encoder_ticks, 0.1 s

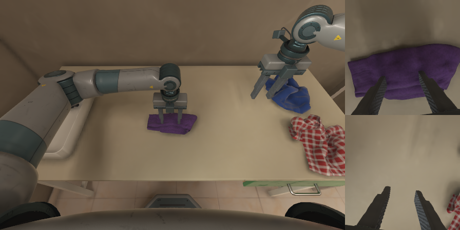R joints 98 62 -97 116 -87 88 -126, 529 -349 984, 0 0 -100, 0 -100 0, 50. L joints 70 19 -86 108 -109 94 -93, 507 9 835, 0 0 -100, -2 -100 0, 66. Torso joints 709. Base. Head 0 55. Camera 128 -2 1423, 57 0 -82, 0 -100 0
3160,2750,949,3368,1060,3054,617,50,2843,2260,1074,3281,806,3115,991,66,709,0,0,2048,2049,2673

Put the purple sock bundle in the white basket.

3160,2750,949,3368,1060,3054,616,50,2840,2260,1071,3279,802,3112,990,66,709,0,0,2048,2051,2673
